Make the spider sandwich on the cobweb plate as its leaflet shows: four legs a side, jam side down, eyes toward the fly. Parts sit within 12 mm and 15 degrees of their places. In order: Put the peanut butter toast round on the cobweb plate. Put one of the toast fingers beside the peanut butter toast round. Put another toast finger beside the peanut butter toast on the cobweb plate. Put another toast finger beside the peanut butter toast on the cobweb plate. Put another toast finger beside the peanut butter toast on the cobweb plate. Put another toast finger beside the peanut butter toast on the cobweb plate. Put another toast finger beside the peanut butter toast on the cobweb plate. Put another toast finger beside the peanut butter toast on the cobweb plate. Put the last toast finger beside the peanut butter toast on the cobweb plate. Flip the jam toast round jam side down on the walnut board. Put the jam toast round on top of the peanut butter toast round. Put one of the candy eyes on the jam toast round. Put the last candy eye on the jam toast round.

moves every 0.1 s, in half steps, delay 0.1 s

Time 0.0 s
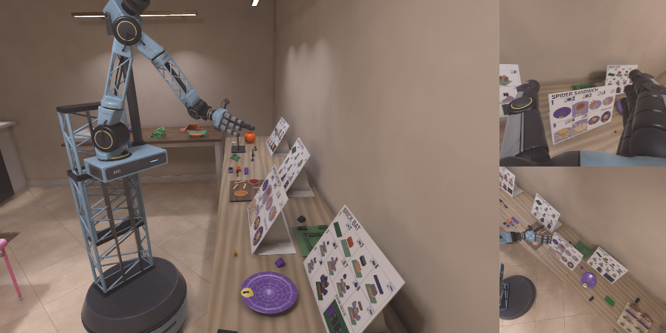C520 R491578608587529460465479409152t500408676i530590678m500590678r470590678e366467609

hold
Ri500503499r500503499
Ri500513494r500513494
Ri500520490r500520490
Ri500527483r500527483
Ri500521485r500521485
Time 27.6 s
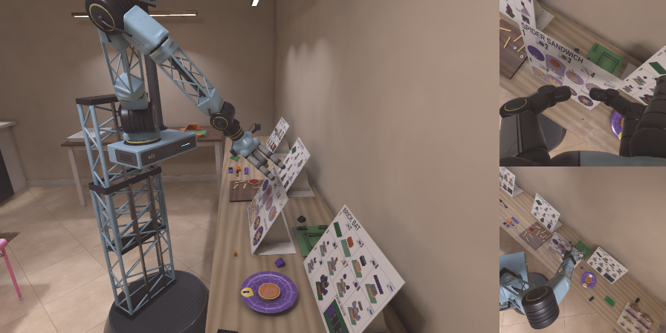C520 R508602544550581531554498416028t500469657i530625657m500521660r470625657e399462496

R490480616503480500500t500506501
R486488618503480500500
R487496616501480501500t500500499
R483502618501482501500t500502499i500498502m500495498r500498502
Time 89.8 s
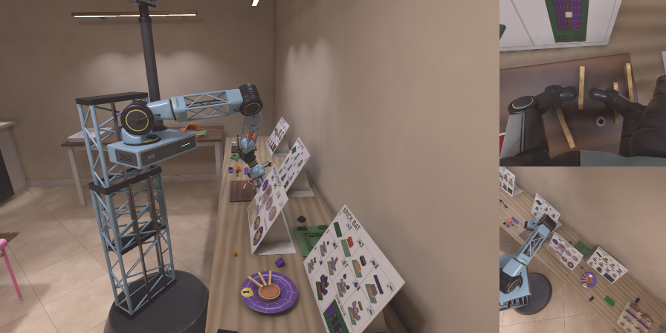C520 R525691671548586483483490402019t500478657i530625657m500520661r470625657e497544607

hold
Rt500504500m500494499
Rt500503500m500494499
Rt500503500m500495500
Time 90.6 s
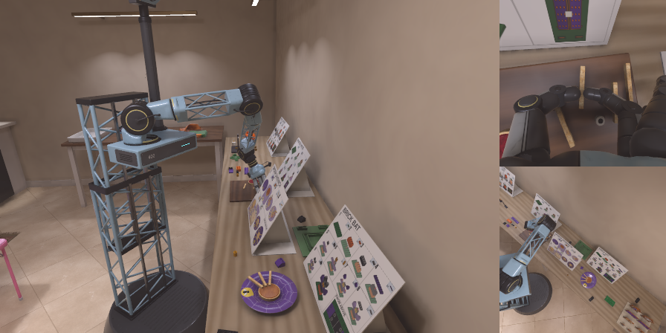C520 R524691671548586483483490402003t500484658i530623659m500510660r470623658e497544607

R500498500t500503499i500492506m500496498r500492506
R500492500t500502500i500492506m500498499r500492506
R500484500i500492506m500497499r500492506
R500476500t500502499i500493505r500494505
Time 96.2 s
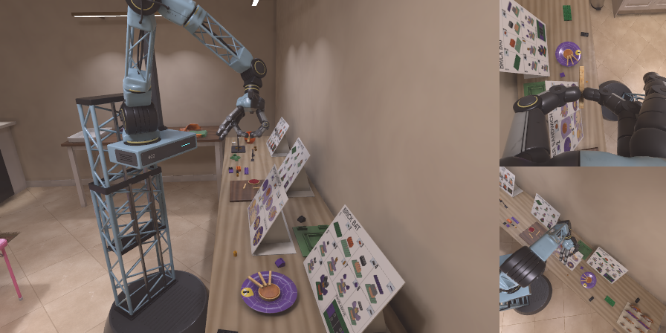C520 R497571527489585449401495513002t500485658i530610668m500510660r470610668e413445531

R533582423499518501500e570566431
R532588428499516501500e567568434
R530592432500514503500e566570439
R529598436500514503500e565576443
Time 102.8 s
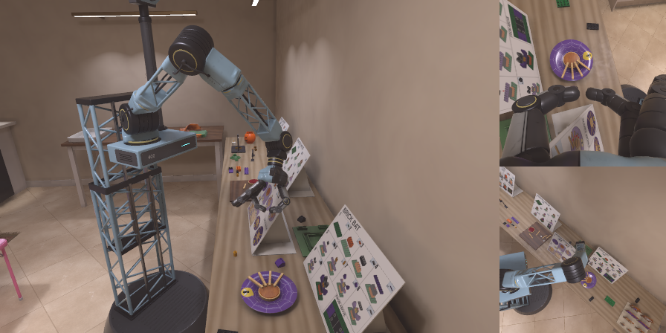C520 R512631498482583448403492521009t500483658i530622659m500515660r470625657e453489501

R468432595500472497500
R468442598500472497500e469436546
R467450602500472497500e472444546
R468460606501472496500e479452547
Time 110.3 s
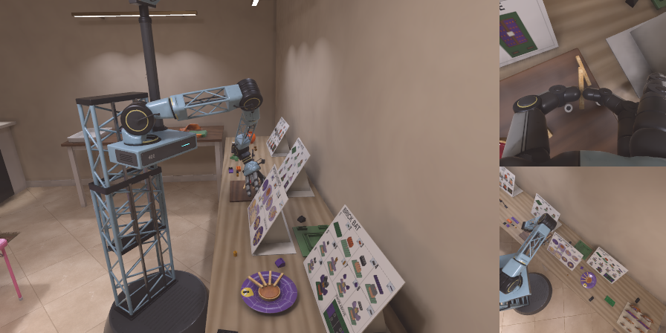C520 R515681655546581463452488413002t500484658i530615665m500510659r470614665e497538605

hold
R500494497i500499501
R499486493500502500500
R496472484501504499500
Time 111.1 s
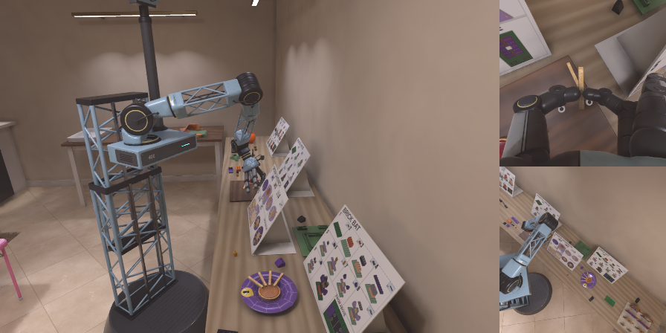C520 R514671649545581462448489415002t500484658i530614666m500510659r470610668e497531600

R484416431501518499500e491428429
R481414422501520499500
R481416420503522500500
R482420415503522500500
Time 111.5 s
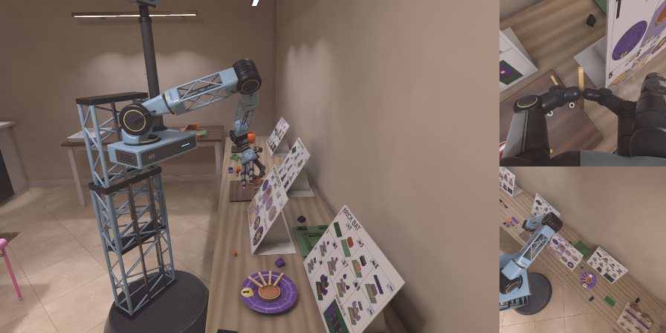C520 R510655635541581459438492422002t500484658i530613667m500510659r470610668e495517587

R485424412503522500500
R486428408501522499500
R488430407504522499500
R486434403504520499500e453430411
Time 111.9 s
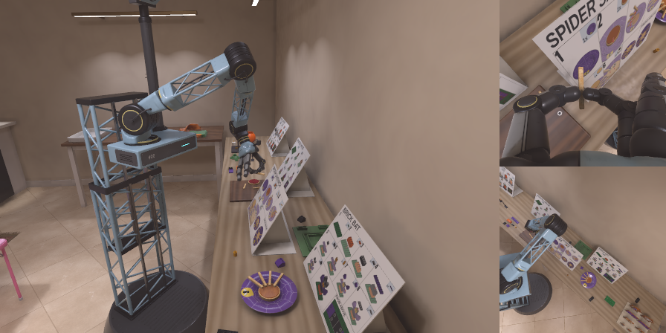C520 R507638615535582455426495433002t500484658i530613667m500510659r470610668e487497567

R489438400503520500500
R491442398501520499500
R493446398501518499500
R492450394503516500500
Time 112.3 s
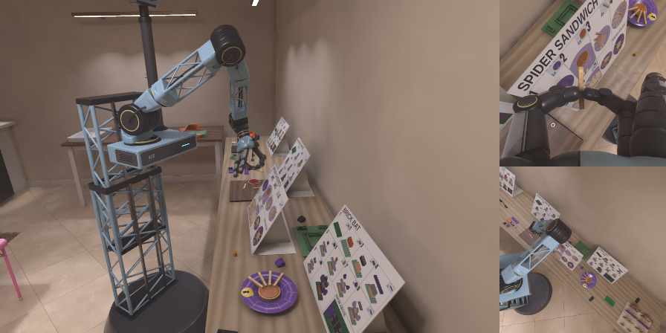C520 R505628598531583454419498442002t500484658i530613667m500510659r470610668e478487554

R493456390503516500500e430446423
R495462388501518499500e430452426
R496468390501516499500e430458434
R496474387500516500500e432462441
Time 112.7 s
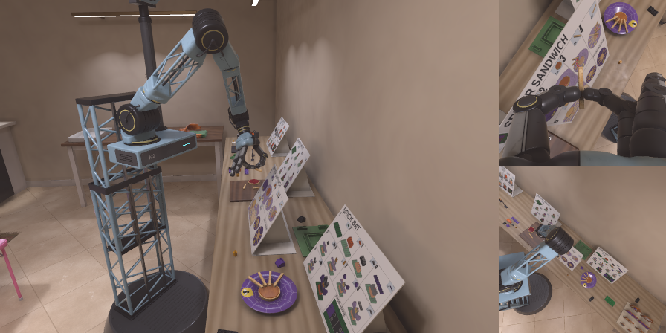C520 R504619573526584452412500452002t500484658i530613667m500510659r470610668e461473535

R495480385500516500500e436468445
R496488384499516499500e442476448
R496494384499516499500e449484452
R495504385497516500500e459492451
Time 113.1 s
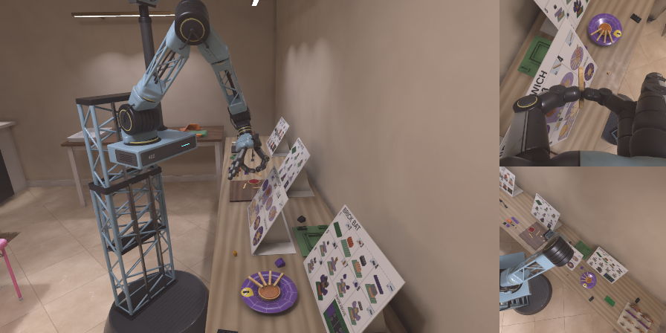C520 R503616553521584450408500461002t500484658i530613667m500510659r470610668e451468527

R493510384499518501500
R495520385499518501500
R496524387497520500500
R496532390496522501500
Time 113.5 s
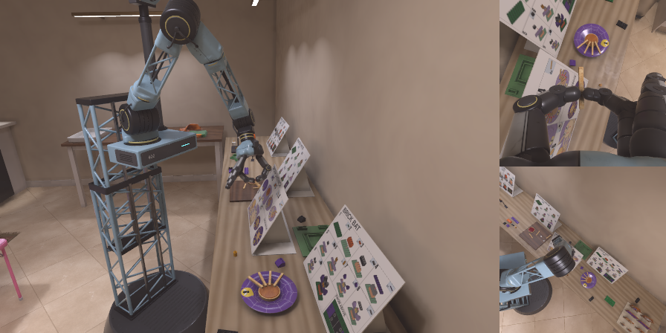C520 R502619529514584447404499473002t500484658i530613667m500510659r470610668e444468517

R498538391497524503500e501536450
R498544394497526503500e507546448
R499550395497528503500e511552449
R499554398494528503500e517558455
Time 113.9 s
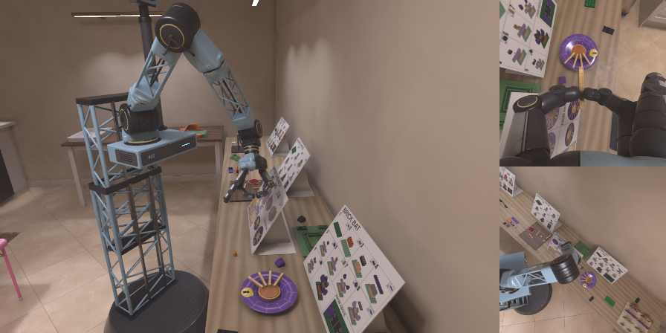C520 R501626507503583444401497490002t500484658i530613667m500510659r470610668e443475507

R502558401496528504500
R501562402497530503500
R502566404497532503500
R502572407499532504500
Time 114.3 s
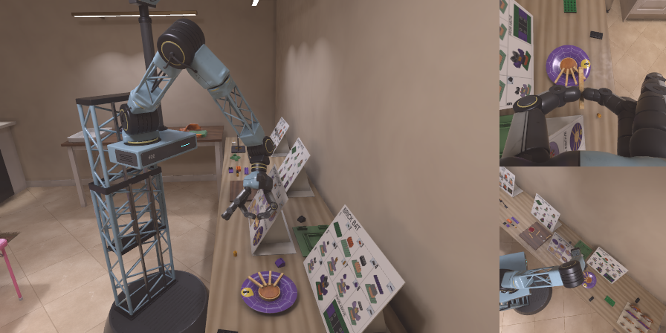C520 R501640485487582444401494514002t500484658i530613667m500510659r470610668e448491496

R505576412499532504500
R502580415499532504500
R502580418500530503500e518594459
R504584422500530503500e515598459
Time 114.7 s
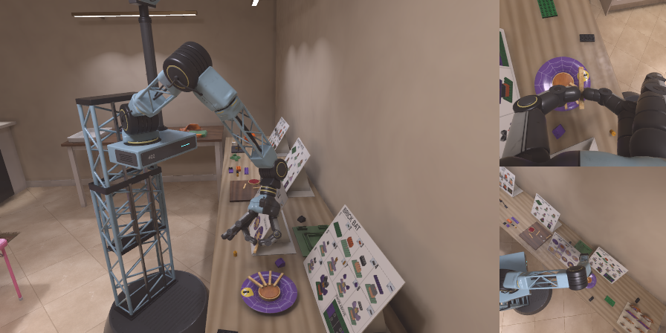C520 R501654470473581447406490533002t500484658i530613667m500510659r470610668e452503490

R502586426501528501500
R501582436501524501500
R502574446500520500500
R502560460500516500500
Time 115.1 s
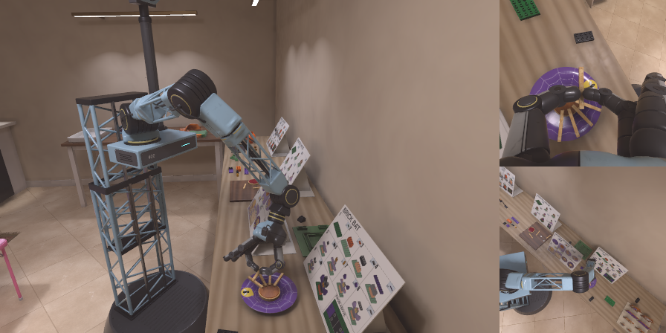C520 R502671456462581455414488550002t500484658i530613667m500510659r470610668e454523483

R501546470500510500500
R500530483500506500500
R500518492
R501508499
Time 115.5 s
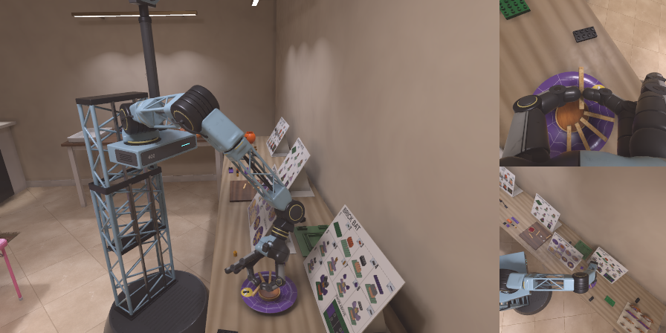C520 R502679451458581458418487556002t500484658i530613667m500510659r470610668e456535481

hold
hold
hold
R500504500
R500510500
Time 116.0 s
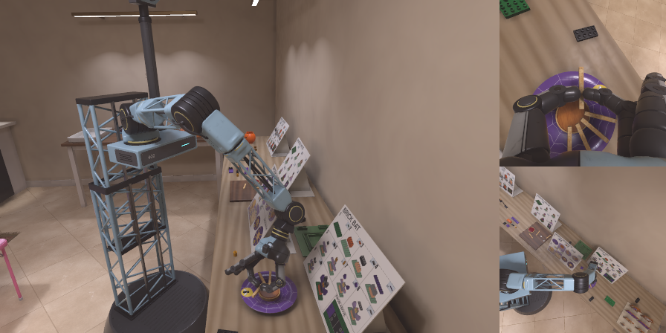C520 R502680450459581458418487556002t500484658i530613667m500510659r470610668e456536481

R499520501500498500500
R500526503500496500500
R500530503
R501528501
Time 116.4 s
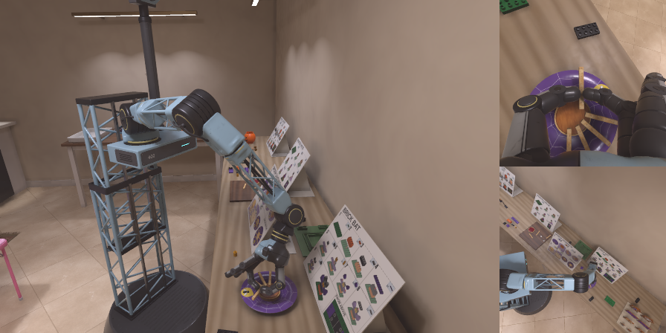C520 R502684451459581457418487555002t500484658i530613667m500510659r470610668e457538481

R500522500499498499500
R500516500
R499508499
R500506500
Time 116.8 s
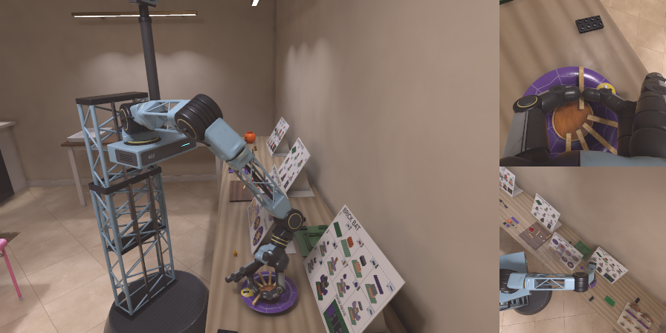C520 R502688451460581456417488554002t500484658i530613667m500510659r470610668e458541481

hold
hold
hold
hold
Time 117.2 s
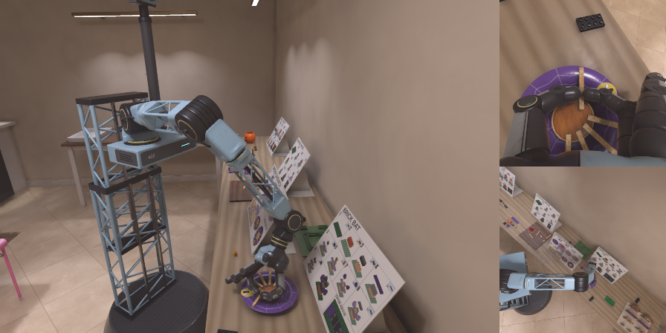C520 R502689451460581456417488554002t500484657i530613667m500510659r470610668e458542481

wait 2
Rt500501500i500503498
Ri500501499m500499500
Rt500499500i500499500m500501500
Ri500499501
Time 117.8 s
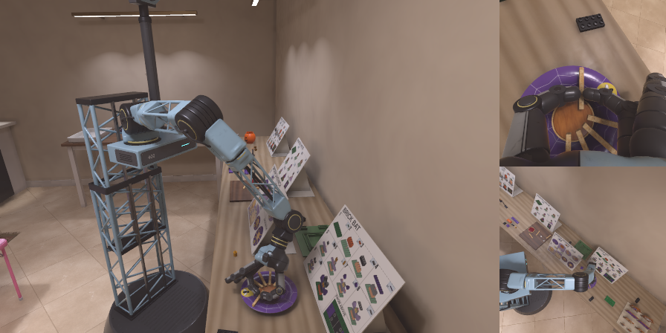C520 R502689451460581456417488554002t500485658i530614666m500510660r470610668e458542481

Rt500498500i500498502m500502500
Rt500497500i500504497m500505500r500506496
Rt500499500i500508494r500510493
Ri500510492r500511492
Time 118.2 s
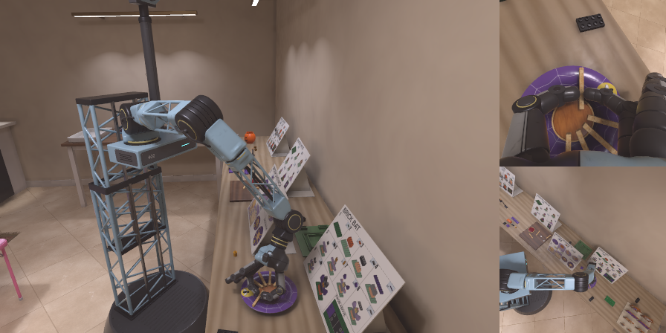C520 R502689451460581456417488554006t500483658i530613667m500512660r470611667e458542481

Rr500508494
R500494500r500505496
R499486501i500504497
R497474506500498500500r500501499
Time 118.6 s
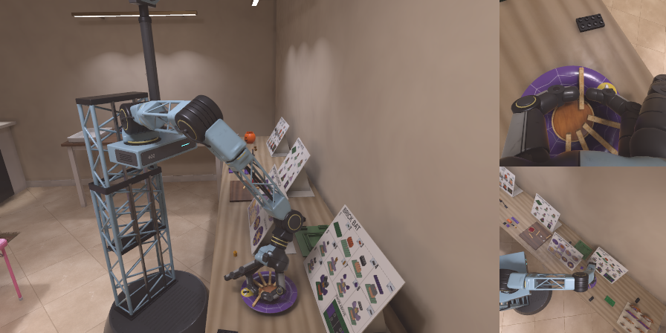C520 R502689451460581456417488554009t500482658i530622659m500515660r470623658e458542481

R499462513500496500500
R499444524500492500500
R499428533500490500500
R498414542499486499500
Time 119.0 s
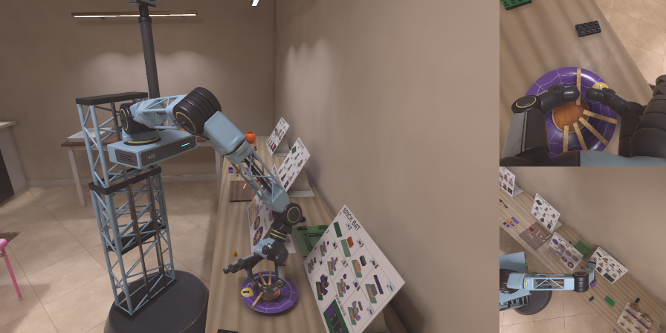C520 R502681453462581455415488552009t500482658i530624657m500515660r470624658e457534482

R496406550499484499500
R498400559499480499500e482404524
R496398564497480500500e478402528
R496398567497478500500
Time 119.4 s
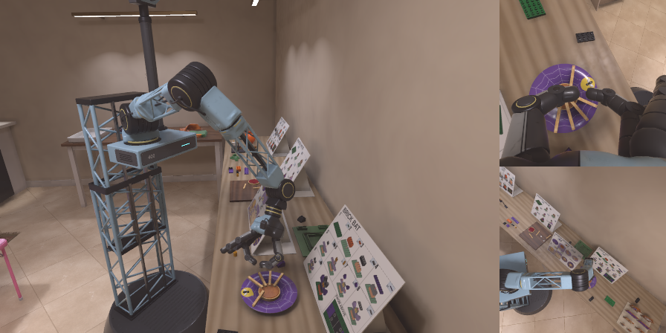C520 R501663463469581450410490541009t500482658i530624657m500515660r470624657e454515485

R496400569499478499500
R495404574499478499500
R496406575499476499500
R498410579500474497500
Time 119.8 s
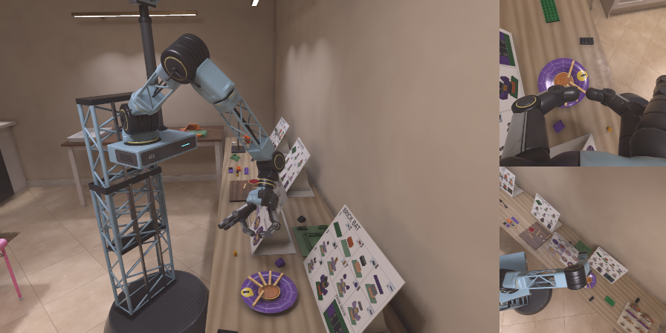C520 R501643476478580444404493527009t500482658i530624657m500515660r470624657e449495493

R498412582501474499500e466418546
R495414585501474499500e465422547
R495416585501474499500e464424551
R497420589500474497500e464426557
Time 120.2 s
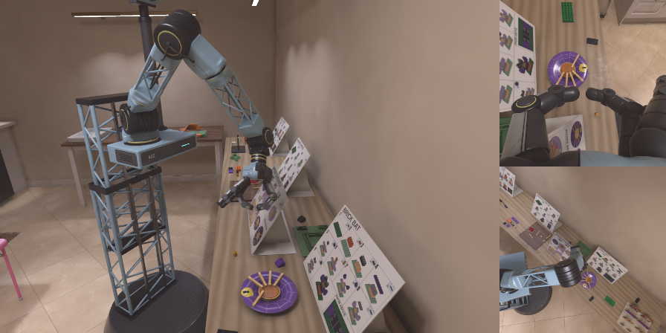C520 R500625492491580441400495508009t500482658i530624657m500515660r470624657e443478503

R498424593500472497500e462432558
R498428596501472499500e462434558
R498430596501472499500
R498436599501470499500
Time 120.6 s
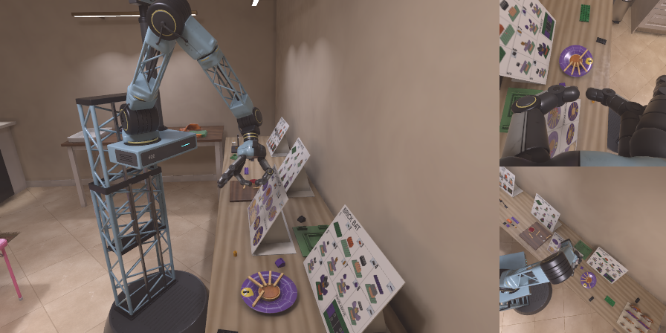C520 R500608513506580441401497486009t500482658i530624657m500515660r470624657e433460518

R501440602503470497500
R501446605501470499500
R501452607503470500500e469462554
R501460610503470500500e475470548
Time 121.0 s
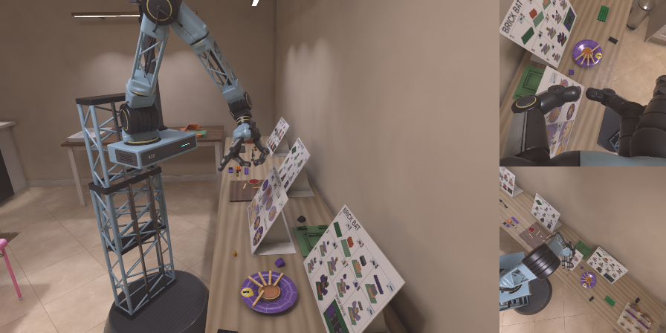C520 R500597531518580443405499468009t500482658i530624657m500515660r470624657e427452528

R502466612503470500500e481474545
R502474615501470499500e492480543
R504482616503470500500e505488535
R504492616503470500500e517496528
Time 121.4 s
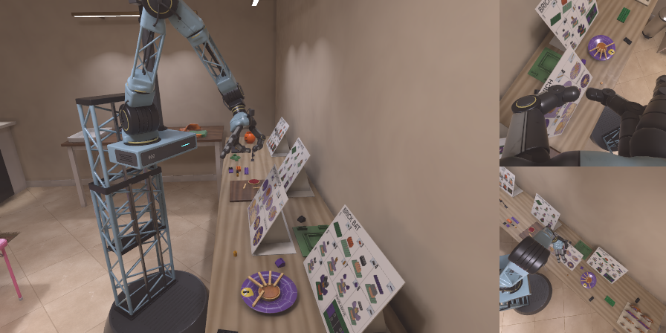C520 R500590554530581449414499449009t500482658i530624657m500515660r470624657e424447538

R501500616501470501500e530504527
R500510617501470501500e544514524
R500518617501470501500e555522524
R501526613500472500500e570530526
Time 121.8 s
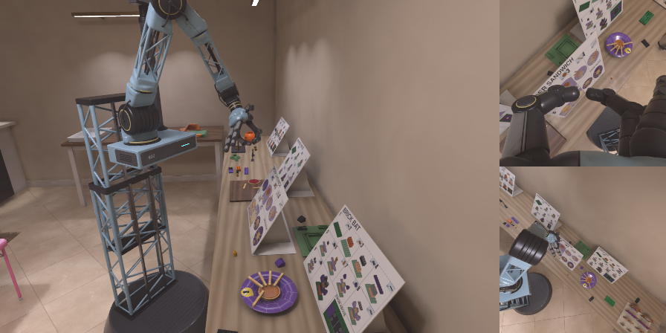C520 R500590581540581457428499431009t500482658i530624657m500515660r470624657e433449545

R504534610500472500500e579538530
R507540610501474501500e588544536
R507546607500474503500e592552540
R507554605499474501500
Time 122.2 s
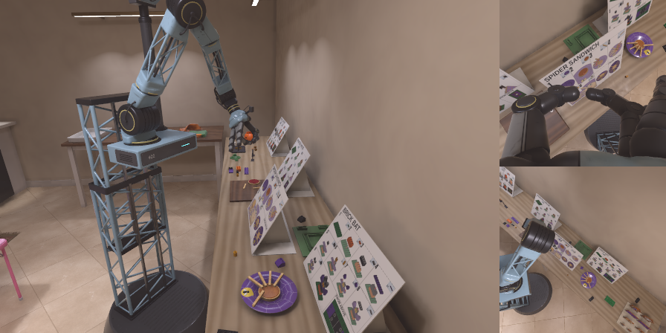C520 R501596600546581464441498420009t500482658i530624657m500515660r470624657e445455550

R509560602499474501500
R511562600499476501500
R514566597500478503500
R515570593500478500500e577578559
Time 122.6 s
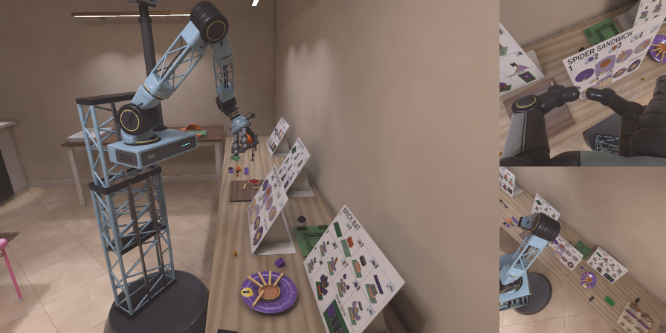C520 R503609624551581472457496410009t500482658i530624657m500515660r470624657e468471565

R518572590500478500500
R518576588500478503500
R521578585500478503500
R521582582500480503500
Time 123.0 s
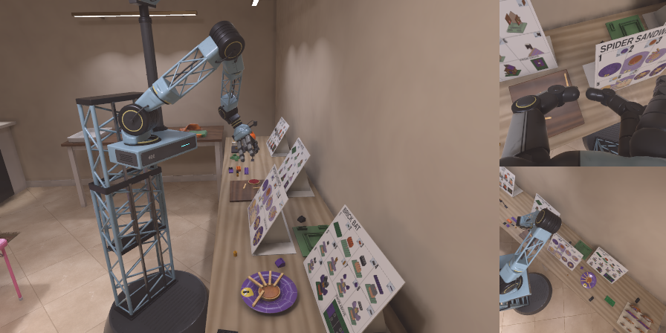C520 R506622640553582478469494405009t500482658i530624657m500515660r470624657e478483575

R522584578499480501500
R522588575500482503500e544588555
R522590572500482503500e540590551
R523594568500482503500
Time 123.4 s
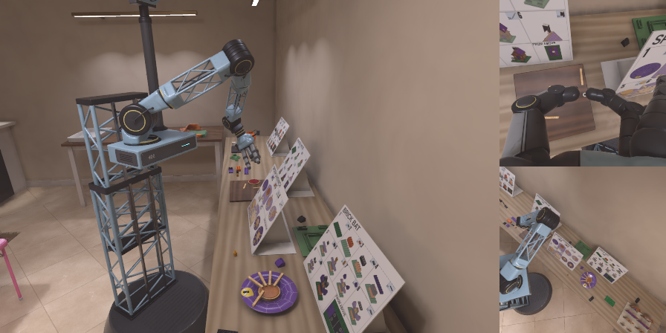C520 R510639656553583483482492402009t500482658i530624657m500515660r470624657e488500588

R523594565499482504500
R523596562500484506500
R523594559500484506500
R520588551501486504500
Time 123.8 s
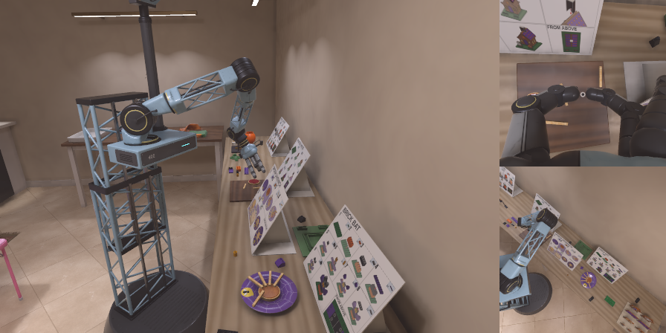C520 R515659670552584488494490401009t500482658i530624657m500515660r470624657e493518599

R517578542501488501500
R514564531501490501500
R512548523
R507532513501496501500
